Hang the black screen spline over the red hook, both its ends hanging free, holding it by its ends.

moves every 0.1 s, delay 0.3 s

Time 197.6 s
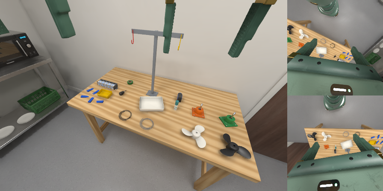C541 R526519306500600500402500518110e586485271 L458509300500600500401500517110e396484276

hold
B501502499
B504508497
L499500500 B508516494
B512524491
B516531487
B519538484
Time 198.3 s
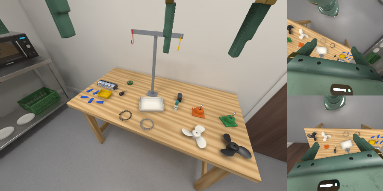C541 R526519306500600500402500517110e585485272 L458509300499600500401499517110e395484277

B522544482
B526550480
B529555478
B530558477
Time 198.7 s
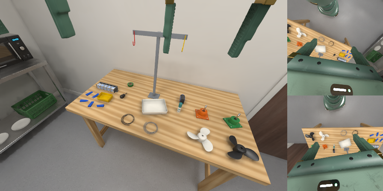C541 R526519306500600500402500517110e586485271 L458509300500600500401500517110e396484276

B531561476
B533563475
R500499499 B533564474
B533563475
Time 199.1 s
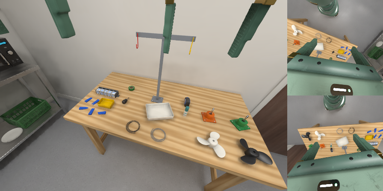C541 R526519306500600500402500517110e586485271 L458510300500600500401500517110e396484276

B532561476
B531559476
B528554478
B525550480
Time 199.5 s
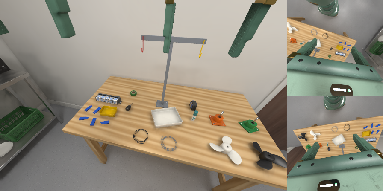C541 R526519306500600500402500517110e586485271 L458510300500600500401500517110e397484276

B523545482
B520538485
B516532487
B512524490
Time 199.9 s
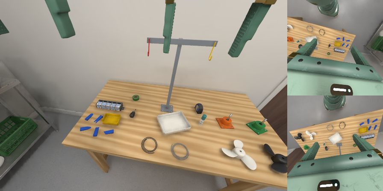C541 R526519306500600500402500518110e586485271 L458510300500600500401500517110e397484276

B508516494
B504508497
hold
hold
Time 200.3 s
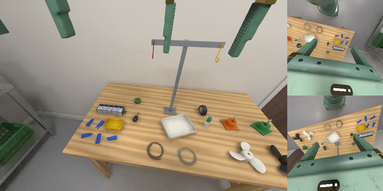C541 R526519306500600499402500518110e586484270 L458510300500600500401500517110e397484275

hold
hold
hold
hold
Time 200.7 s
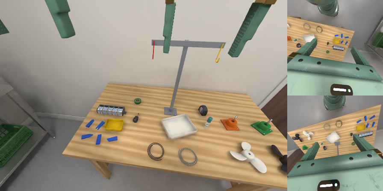C541 R526519306500600500402500517110e586485271 L458509300500600500401500517110e396484276

hold
hold
R500503500e500503500 L500503500e500502499
R500511501e500510500 L500511501e500512503
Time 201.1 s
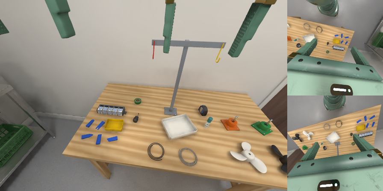C541 R526519306500600500402500517110e586485271 L458509300500600500401500517110e396484276

R500519501e501517501 L500519501e500523509
R500523500e502521502 L500523501e499528511
R500521500e502521502 L500521500e499527510
R500514499e501516501 L500514498e500520507
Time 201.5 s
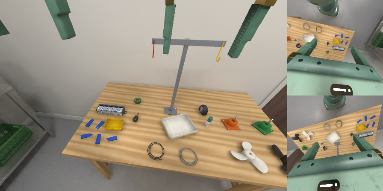C541 R526519305500600500402500517110e586484270 L458510299500600500401500517110e396485277

R500505498 Le500510504
L500500498
R500499498
hold
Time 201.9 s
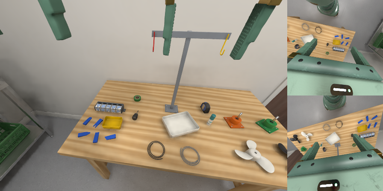C541 R526519303500600500402500517110e586484269 L457509297500600500401500517110e395487278

hold
R500509501500502500460 L500508502500495500460
R501519501500506500460 L500517505500489500460
R502534502500510500460 L499531510500480500460
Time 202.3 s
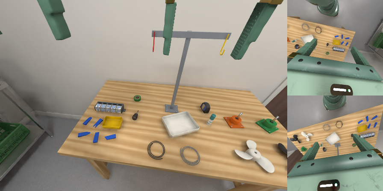C541 R526519303500600500402500518110e586484269 L457509297500600500401500517110e395487278

R502546503500514500460 L499542514500472500460
R502555504500516500460 L499549516500468500468
R502558503500517500485 L499551516500466500500
R503560503500518500500 L499553516500464500500
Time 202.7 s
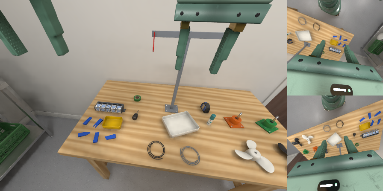C541 R526529304500600500404500528041e589488272 L457519300500600500400500495047e394491282

R503560503500519501500 L499553516500464500500
R503561503500519501500 L499553517500464500500
R503560503500518500500 L498553517501464499500
R503559503500518500500 L498553516501464500500
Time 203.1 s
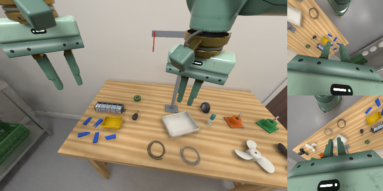C541 R527557305500600499416501554014e595504281 L457544308499600499418499443030e389506290

R502560503501518500500 L498553516500464500500
R503559503501518500500 L499552517500465500500
R503560503500518500500 L499553517501465500500
R503560503500518501500 L498553517501464500500
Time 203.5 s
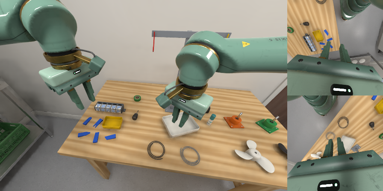C541 R528583307500600499433501574014e597519287 L456566315500600499457499410030e387518295

R502560503501518501500 L498553517501464500500e501524507
R503559504501517500500 L498551516501466500500
R503557503501515500500 L499546515501469500500
R502552503501512500500 L499535512501476500500
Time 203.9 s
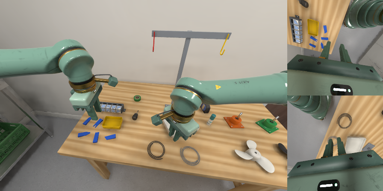C541 R529608308500600499454501589014e597535290 L456588322500600499507499400030e388529298

R501547501501508500500 L499523508501484500500
R501541501 L500511504501492500500
R501536500
R500526500
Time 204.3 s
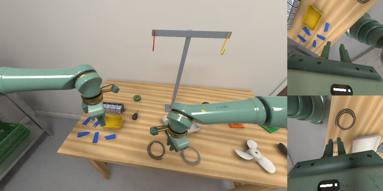C541 R530630308500600500471500596014e595549290 L455604326500600499541499409030e389536300

R500517500500500500500
hold
R500502500
hold
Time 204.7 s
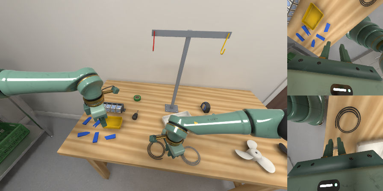C541 R530642308500600500471500596014e593557290 L455605327500600500543500410030e389537300

hold
R500505500
R500513499
R500522499
R499528499
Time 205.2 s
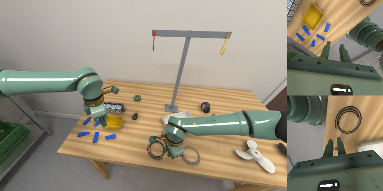C541 R530643308500600500471500596014e593557290 L455604327500600500543500410030e389537300

R499530498501500500500
R500528498
R500523499
R500517500
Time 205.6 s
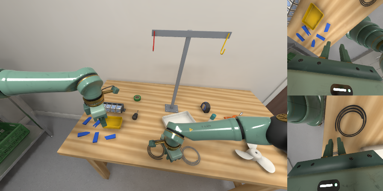C541 R530654308500600500471500596014e590564289 L455604327500600500543500410030e389537300

R500511499
R500507499
hold
hold
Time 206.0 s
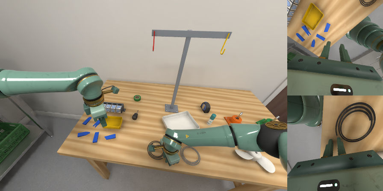C541 R530662308500600500471500596014e589569288 L455604327500600500543500410030e389537300

hold
R499502502
R497499504
R496499506
R497499506
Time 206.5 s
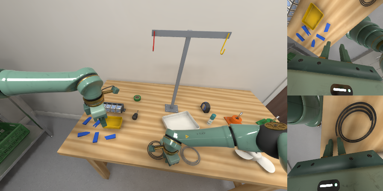C541 R530662308500600500471500596015e588569288 L455605327500600500543500410030e389537301

R497499503
R496499500
R494499498
R494499497
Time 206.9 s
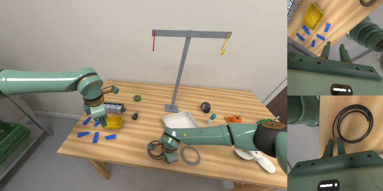C541 R529662310500600500471500596014e587569288 L455604327500600500543500410030e389537300

R496500495
R500500493
R502500491
R503499490
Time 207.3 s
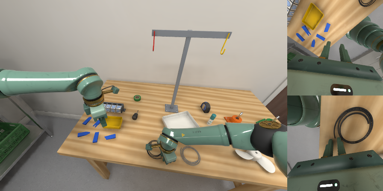C541 R527662309500600500471500596014e586569289 L455604327500600500543500410030e389537300

R500500495
R498500502
R495500504
R493499502
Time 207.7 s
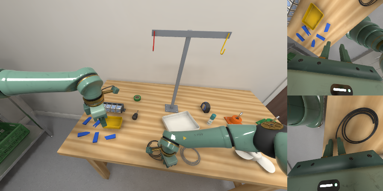C541 R527662306500600501471500596014e587570288 L455604327500600500543500410030e389537301

R492499500
R493499500
hold
R498500500
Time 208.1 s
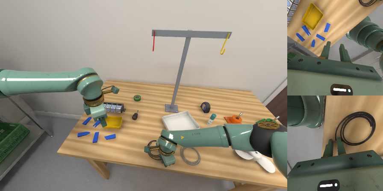C541 R524662307500600500471500596014e584570289 L455604327500600500543500410030e389537300

hold
hold
R500500499500500500486
hold
hold
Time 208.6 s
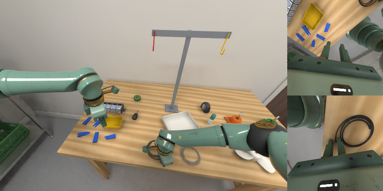C541 R523662307500600500471500596014e583570289 L455604327500600500543500410030e389537300

hold
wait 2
R500496500 L500500499500496500500
R500491500 L500500499500492500500
R500483500 L500500499500486500500
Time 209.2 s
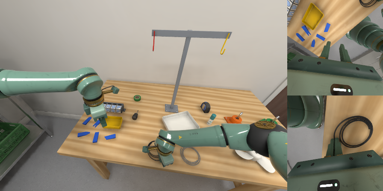C541 R523662307500600500471500596002e583570289 L455605327500600500543500410030e389537300

R499476501501500500500 L499500500500480500500
R497465502502500500500 L500500500500474500500
R495455503503500500500e506475505 L500500499500469500500
R494447505504500499500 L500500499500466500500
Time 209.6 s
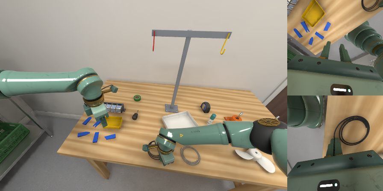C541 R523655307500600501471499596002e585566290 L455605327500600500560500420030e389538300

R492443506505500499500 L500500499500465500500
R490440506506500499500 L500501499500465500500
R490437507506500498500 L500501499501465500500
R490437507506500498500 L500500499501465500500
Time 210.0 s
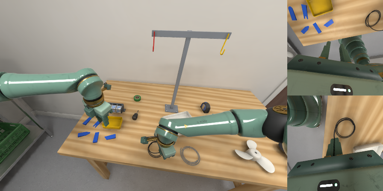C541 R521635310500600507471493595002e587554293 L455605327500600499590500456030e388541300

R489437507507500498500 L500500498500465500500
R489437507507500499500 L500500499500465500500
R490437508507500499500 L499501499500465500500
R490436508507500499500 L500500499500465500500
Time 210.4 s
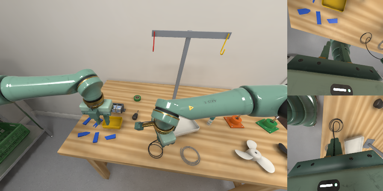C541 R516609313503598517471484594002e585536295 L455606327500600500600500506030e388543300

R490437507506500499500e490462494 L500500499500465500500
R490437507506500499500e489463492 L500500499500465500500
R490438507507500498500e488462490 L500501499500465500500
R490437507507500498500 L500501499500465500500
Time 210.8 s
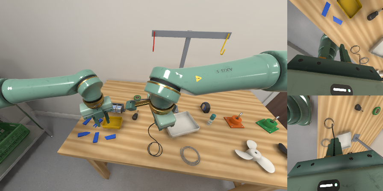C541 R512582317504596527471475592002e582519293 L455606326500600500584500554030e388546299

R492438507507500499500 L500500499500465500500
R499445505507500499500 L500500499500465500500
R508453503507500499500 L500500499500465500500
R520463500506500499500 L500500499500466500500
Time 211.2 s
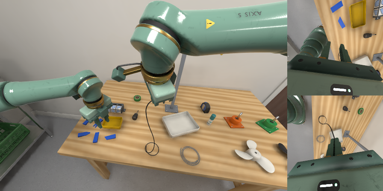C541 R508556320506593536470467590002e577503288 L455607326500600500547500588030e388549299

R531473497505500499500 L500500499500467500500
R541484495504501499500 L501501499500471500500
R546491493504501499500 L501500499500477500500
R544495493503500499500 L500500499500483500500
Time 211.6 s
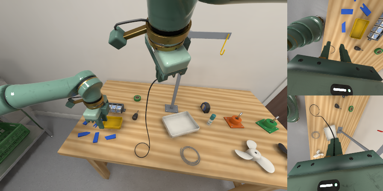C541 R516540320507589544469460586002e583494280 L455607326501600500499500600030e388552298

R537496493503500499500 L500500499500489500500
R526497495 L500500499500495500500
R516498497 L500500500500498500500
R508500498
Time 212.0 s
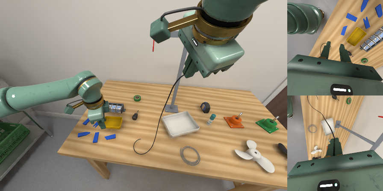C541 R533537318507587549469455584002e598495272 L455607326501600500473500596030e388554298

hold
hold
R500499500
hold
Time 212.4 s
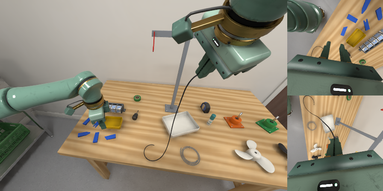C541 R538537317508587549469455584002e602495269 L455607326501600500471500596030e388554298

R500500500501500500500
hold
hold
R500499499
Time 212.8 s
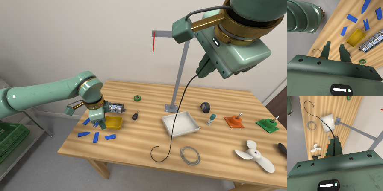C541 R538537317508586550469455584002e602495269 L455607326501600500471500596030e388554298

hold
hold
hold
hold
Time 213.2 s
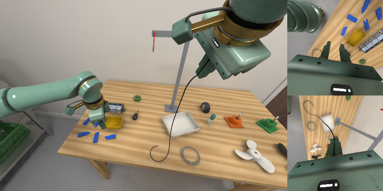C541 R538537317508586550469454584002e602495269 L455607326501600500471500596030e388554298

hold
hold
hold
hold
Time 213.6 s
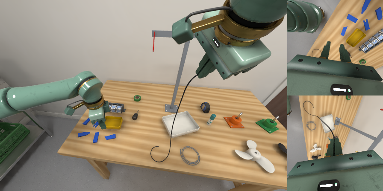C541 R538537317508586550469454584002e602495269 L455607326501600500471500596030e388554298

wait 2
L501500500
L507503500
L517507500500501500500
L530514501
L542520503500501501500
L549524503500502501500e543515524
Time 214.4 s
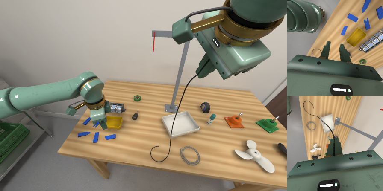C541 R538537317508586550469454584002e603495269 L457608326501600500471500596030e389554299

L553525503
L554525503501502499500
L554525503
L553525503
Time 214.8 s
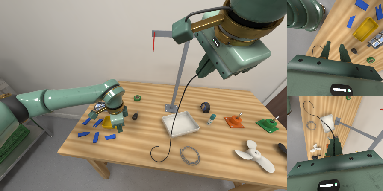C541 R538537317508586550469455584002e602495269 L475617327499600499473500596030e403560307

L552525503500502500500
L550526501
L545527499
L537527496
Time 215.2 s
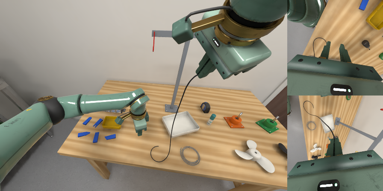C541 R538537317508586550469455584002e602495269 L497627328499600499475500597030e424567313

L530526494
L521520494
L513513496
L506506498
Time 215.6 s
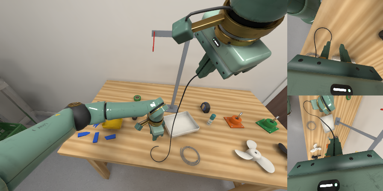C541 R538537317508586550469455584002e602495269 L516640327499600499476501597030e447575311

hold
hold
hold
hold
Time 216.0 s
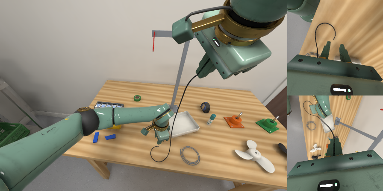C541 R538537317508586550469454584002e602495269 L520644326499600499476500597030e450577309

hold
L499506499
L498513499
L497522499501498500500
L496527499501497500500
L496528498
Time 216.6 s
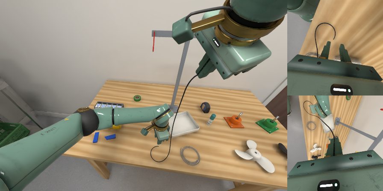C541 R538537317508586550469454584002e602495269 L519644326500600500476500597030e450578309

L497525498500498499500
L498520499
L499515500
L500510500
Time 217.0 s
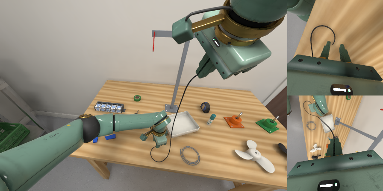C541 R538537317508586550470454584002e602495269 L518656325500600500473500596030e451585305

L500506500
hold
hold
hold
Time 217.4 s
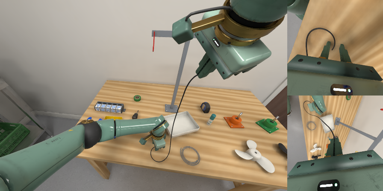C541 R538537317508586550469454584002e602495269 L518662325500600500472500596030e452587303

hold
L500501500
L500499500
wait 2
L499499499
hold
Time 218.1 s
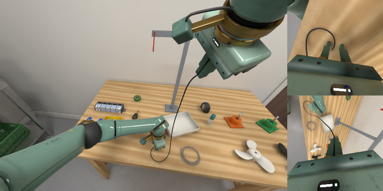C541 R538537317508586550469454584002e602495269 L518662325500600500472500596030e452587303

hold
L500500500500500500470
hold
hold
